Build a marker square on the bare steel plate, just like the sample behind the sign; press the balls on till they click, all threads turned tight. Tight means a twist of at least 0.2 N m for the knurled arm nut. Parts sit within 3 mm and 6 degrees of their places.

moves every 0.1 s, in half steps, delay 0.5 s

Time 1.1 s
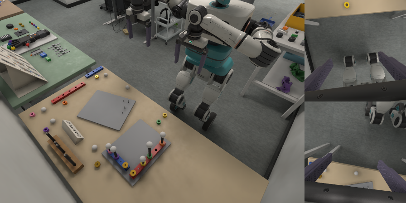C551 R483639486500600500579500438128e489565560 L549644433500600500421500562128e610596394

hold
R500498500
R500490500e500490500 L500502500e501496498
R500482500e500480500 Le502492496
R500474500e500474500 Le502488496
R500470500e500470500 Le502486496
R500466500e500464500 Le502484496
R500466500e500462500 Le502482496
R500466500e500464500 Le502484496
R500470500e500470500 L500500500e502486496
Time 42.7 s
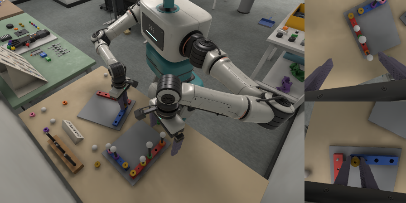C551 R463691402500600500447500415023e430627470 L513645329500600500447500585128e586595326

R500502500500604500500e501500498
R500502500500604500500
R500502500500604500500e498496499
R500502500500604500500
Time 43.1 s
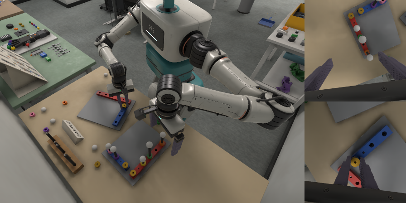C551 R463691402500600500402500479023e433634471 L513645329500600500447500585128e586595326

R500502500500604500500e498498499
R500502500500604500500
R500502500500604500500e498496499
R500502500500604500500
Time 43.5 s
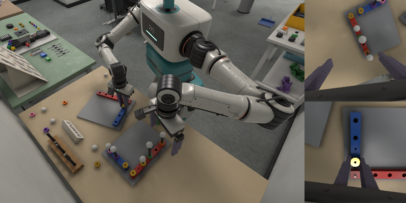C551 R463691402500600500417500555023e434635471 L513645329500600500447500585128e586595325

R500502500500604500500
R500502500500604500500
R500502500500598500500
R500502500500560500500
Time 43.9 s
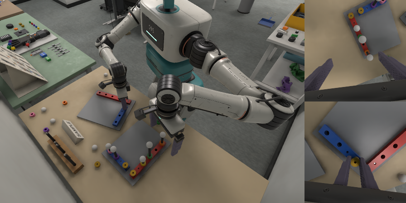C551 R463691402500600500481500598023e434635471 L513645329500600500447500585128e586595325

R500502500500520500500
R500502500500504500500
hold
hold
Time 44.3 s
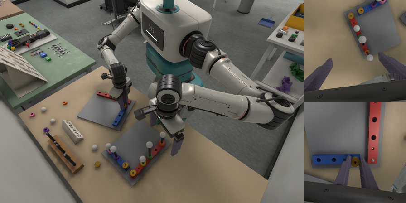C551 R463691402500600500556500583023e436638471 L513645329500600500447500585128e586595325

R500504500500498500510
hold
hold
R500502500
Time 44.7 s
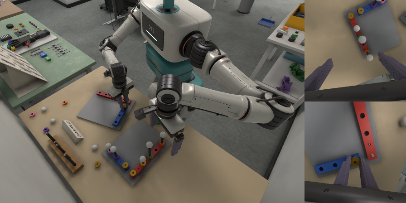C551 R463691402500600500570500571023e438640471 L513645329500600500447500585128e586595325

R500498500500492500500
R500496500500454500500
R500496500500412500500
R498496499500394500500
R500498500500392500500
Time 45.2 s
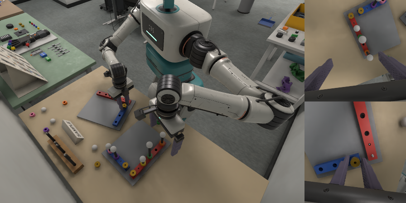C551 R463691402500600500570500571033e438641471 L513645329500600500447500585128e586595325

R500500500500392500500
R500500500501392498500
R500500500501392498500
R500500500500392500500
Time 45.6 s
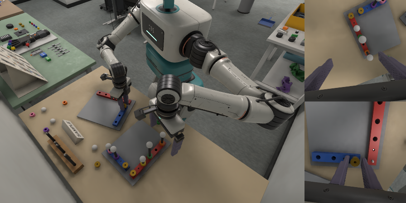C551 R463691402499600500532500595033e435637471 L513645329500600500447500585128e586595325

R500500500498392499500
R500498500501390498500
R500498500500390500500
R500500500500392500500
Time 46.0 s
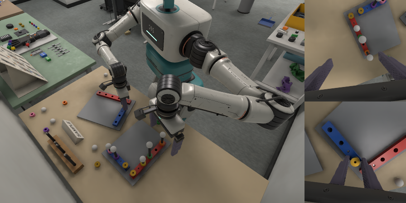C551 R463691402500600500452500588033e431630470 L513645329500600500447500585128e586595325

R500500500500392500500
R500500500500392500500
R502500501501392498500
R500500500501392498500
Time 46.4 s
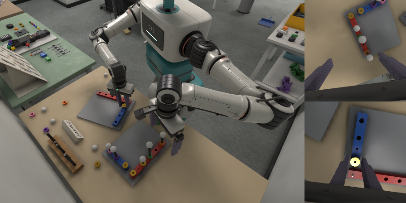C551 R463690402500600500403500523033e429624470 L513645329500600500447500585128e586595325

R500500500500390500500
R498500499500390500500
R500500500500392500500
R500500500500392500500
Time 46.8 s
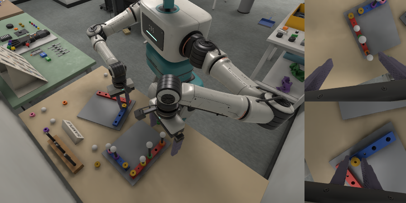C551 R463690403500600500417500444033e427619469 L513645329500600500447500585128e586595325

R500500500500392500500
R500500500500392500500
R502500501500390500500
R500500500500390500500
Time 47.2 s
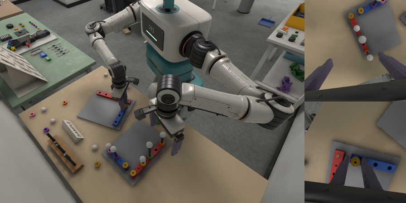C551 R463691402500600500486500401033e426614468 L513645329500600500447500585128e586595325

R500500500502392501500
R500500500502392501500
R498498499500392500500
R500500500500398500487
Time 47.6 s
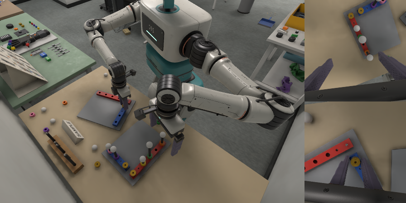C551 R463691403500600500564500423033e426610467 L513645329500600500447500585128e586595325

R500500500500436500500
R500500500
hold
hold
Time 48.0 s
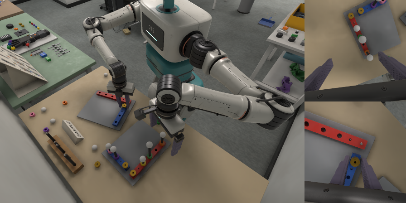C551 R463690402499600500600501496033e426607466 L513645329500600500447500585128e586595325

hold
R500500500500508500500
R500500500500546500495
R500500500500588500500
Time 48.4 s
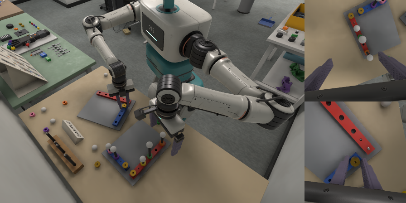C551 R463690402500600500594500534026e426606466 L513645329500600500447500585128e586595325

R500500500500606500500
R500500500500608500500
R500500500500608500500
R500500500500608500500e502524505
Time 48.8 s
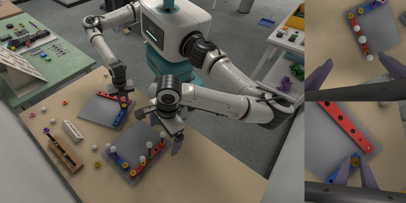C551 R463690402500600500596500527025e426606466 L513645329500600500447500585128e586595325

R500500500500608500500
R500500500500610500500
R500500500500610500500
R500500500500608500500
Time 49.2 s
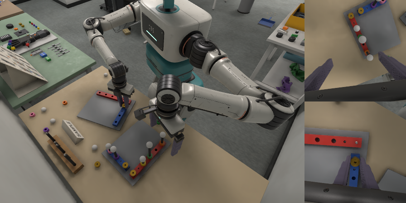C551 R463691402500600500587500450025e426608466 L513645329500600500447500585128e586595325

R500500500500608500500
R500500500500610500500
R500500500500610500500
R500500500500608500500
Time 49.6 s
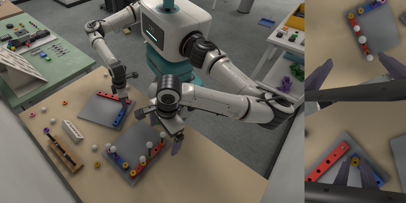C551 R463691402500600500521500402025e426613467 L513645329500600500447500585128e586595325

R500500500500608500500
R500500500500610500500
R500500500500608500500
R500500500500608500500
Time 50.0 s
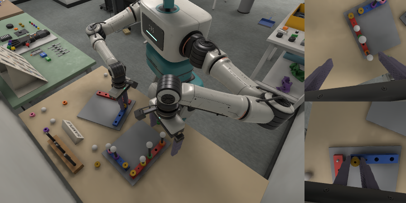C551 R463691402500600500442500419025e427616468 L513645329500600500447500585128e586595326

R500500500500610500500
R500500500500610500500
R500500500500608500500
R500500500500608500500
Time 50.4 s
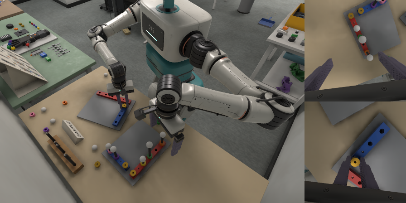C551 R463691402501600500401500488025e428620469 L513645329500600500447500585128e586595326

R500500500500608500500
R500500500500608500500
R500500500500610500500e519534502
R500500500500610500500
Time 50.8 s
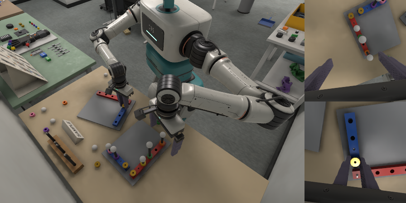C551 R463691402500600500425501566025e429625470 L513645329500600500447500585128e586595326

R500500500500608500500
R500502500500600500500
R500500500500562500500
R500500500500522500500
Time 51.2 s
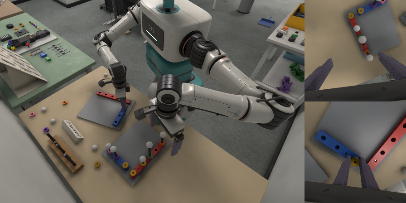C551 R463691402500600500497500600025e432631471 L513645329500600500447500585128e586595326

hold
hold
R500500500500500500510
R500500500500500500508
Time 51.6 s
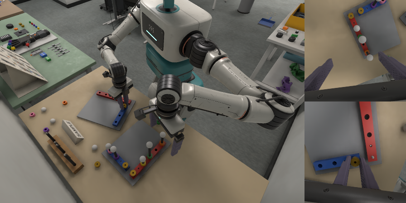C551 R463691402500600500567500574025e436638471 L513645329500600500447500585128e586595326

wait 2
R500500500500492500500
R500500500500454500500
R500500500500412500500
R500498500500394500500
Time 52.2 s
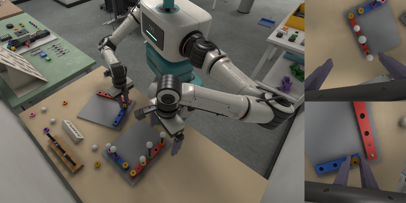C551 R463691402500600500570500571025e437639471 L513645329500600500447500585128e586595326

R500500500500392500500
R502500501500392500500
R500500500500392500500
R500500500500392500500
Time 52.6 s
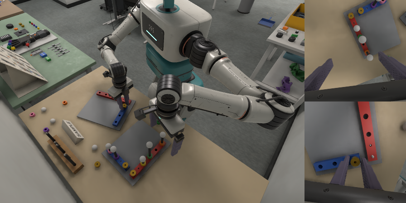C551 R463691402500600500559500581033e436638471 L513645329500600500447500585128e586595326

R500500500500392500500
R500498500500390500500
R500500500501390498500
R500500500501392498500
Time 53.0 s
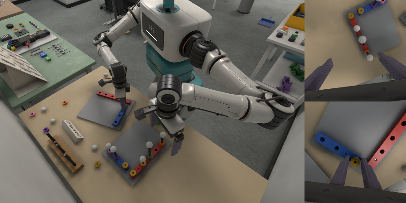C551 R463691403500600500481500598033e432631471 L513645329500600500447500585128e586595325

R500500500500392500500
R500500500500392500500
R501498498500392500500
R500500500500390500500
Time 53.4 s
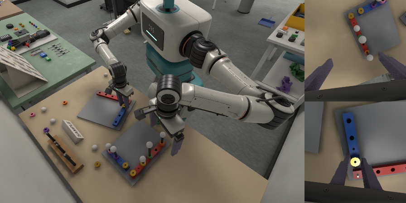C551 R463691402500600499414500552033e429624470 L513645329500600500447500585128e586595326

R500500500500390500500
R500500500500392500500
R500500500500392500500
R500500500500392500500e499490497
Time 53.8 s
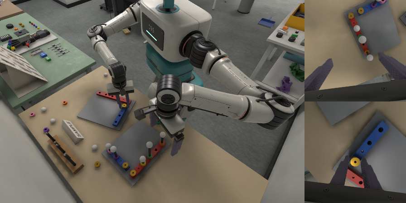C551 R463691402500600500404500472033e427619469 L513645329500600500447500585128e586595326

R500500500501392498500
R500500500501390498500
R500500500500390500500
R500500500500392500500
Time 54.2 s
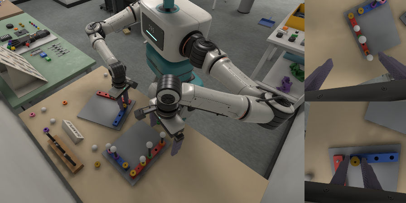C551 R463691402500600500457500410033e427615468 L513645329500600500447500585128e586595326

R500500500500392500500
R500498500500392500500
R500500500500390500500
R500500500500390500500
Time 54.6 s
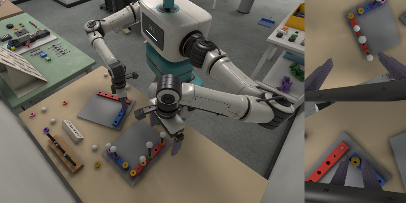C551 R463691402501600500537500407033e426612467 L513645329500600500447500585128e586595326

R500500500500400500500
R500500500500438500500
hold
hold
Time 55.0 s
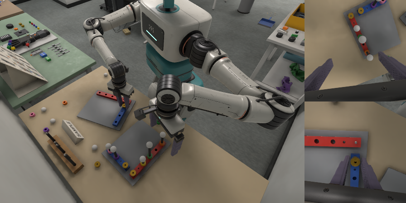C551 R463691402500600500594500465033e426608466 L513645329500600500447500585128e586595326

R500500500500500500487
hold
hold
hold
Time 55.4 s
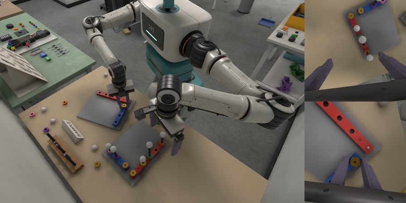C551 R463691402500600500595500532033e426606466 L513645329500600500447500585128e586595326

R500500500500508500500
R500500500500546500500
R500500500500588500500
R500500500500606500500
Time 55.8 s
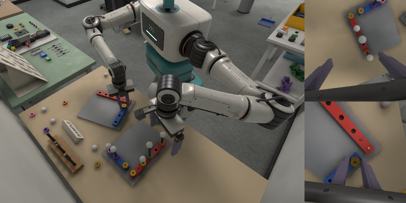C551 R463691402500600500594500534024e426606466 L513645329500600500447500585128e586595326

R500500500500608500500
R500500500500608500500
R500500500500608500500
R500500500500610500500
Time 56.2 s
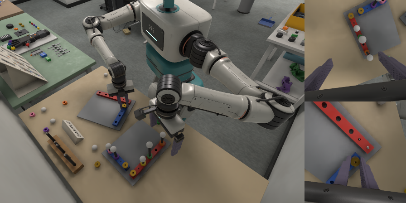C551 R463691402500600500598500519024e426606466 L513645329500600500447500585128e586595326

R500500500500610500500
R500500500500608500500
R500500500500608500500
R500500500500610500500
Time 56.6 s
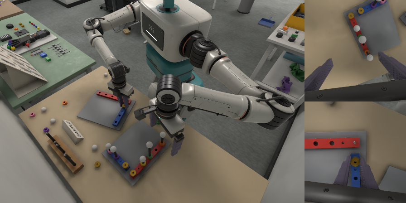C551 R463691402500600500581500441024e426609466 L513645329500600500447500585128e586595326

R500500500500610500500
R500500500500608500500e504526506
R500500500500608500500
R500500500500610500500
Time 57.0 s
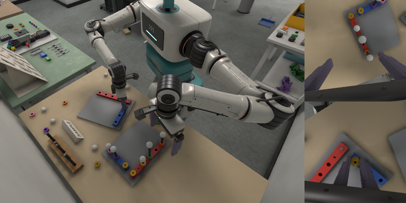C551 R463691402500600500511500401024e426612467 L513645329500600500447500585128e586595326

R500500500500610500500
R500500500500608500500
R500500500500608500500
R500500500500608500500
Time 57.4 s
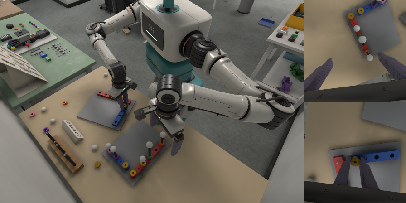C551 R463691402500600500434500425024e427617468 L513645329500600500447500585128e586595326

R500500500500610500500
R500500500500610500500
R500500500500608500500
R500500500499608502500
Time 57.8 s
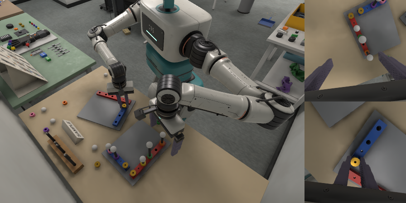C551 R463691402500600500400500498024e428621469 L513645329500600500447500585128e586595325

R500502500500608500500
R500502500500608500500
R500502500500610500500
R500502500500610500500
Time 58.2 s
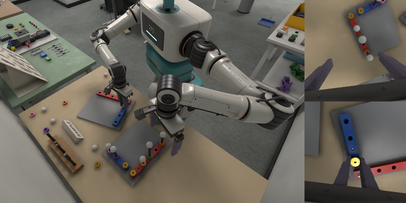C551 R463691402500600500432500573024e430627470 L513645329500600500447500585128e586595325

R500502500500600500500e522534501
R500502500500562500500
R500502500500522500500
hold
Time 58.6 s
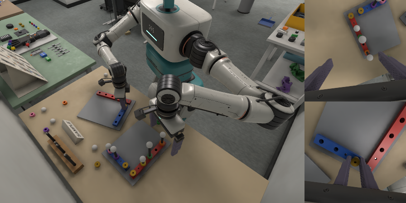C551 R463691402500600500497500600023e432632471 L513645329500600500447500585128e586595325

hold
R500502500500500500510
hold
hold
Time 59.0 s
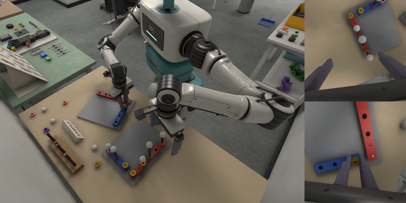C551 R463691402500600500569500572023e436639471 L513645329500600500447500585128e586595325

hold
R500500500
hold
R500498500500474500500
R500498500500430500500
R500498500500402500500
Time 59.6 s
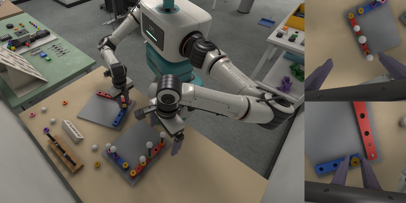C551 R463691402500600500570500571033e436639471 L513645329500600500447500585128e586595325

R500500500500392500500
R501500498500390500500
R500500500500392500500
R500498500500392500500
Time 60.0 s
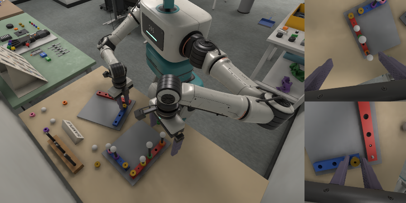C551 R463691403500600500558500581033e436638471 L513645329500600500447500585128e586595325

R500498500500392500500
R500500500501392498500
R500500500501392498500
R500500500500392500500
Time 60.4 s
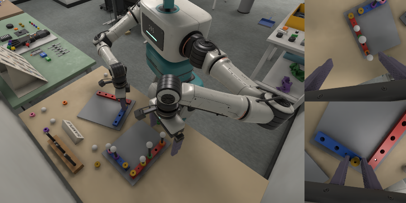C551 R463691402500600500491500600033e432631470 L513645329500600500447500585128e586595325

R500500500500390500500
R500500500501390498500
R500500500500392500500
R500500500498392499500
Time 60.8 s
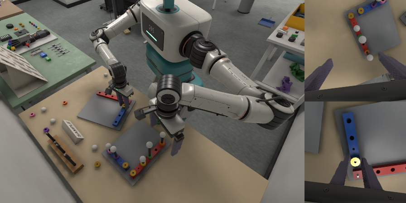C551 R463691402500600500415500552033e429625470 L513645329500600500447500585128e586595325

R500500500501392498500
R500500500500392500500
R500500500500390500500
R500500500500390500500
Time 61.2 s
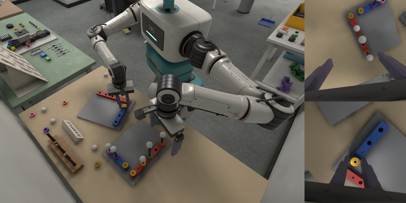C551 R463691402500600500404500472033e428619469 L513645329500600500447500585128e586595325

R500500500500392500500
R500500500500392500500
R500498500500392500500
R500500500500392500500
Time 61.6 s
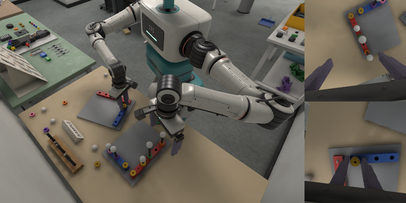C551 R463691402500600500456500410033e426615468 L513645329500600500447500585128e586595325

R500500500502390501500
R502500501502390501500
R500500500500392500500
R498500499500392500500
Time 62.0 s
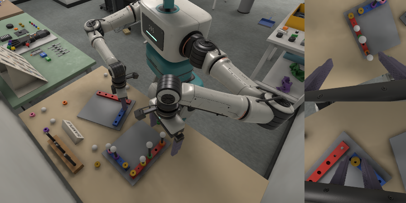C551 R463691402500600500537500407033e426611467 L513645329500600500447500585128e586595325

R500500500500392500500
R500500500500416500500
R500500500500460500500
R500500500
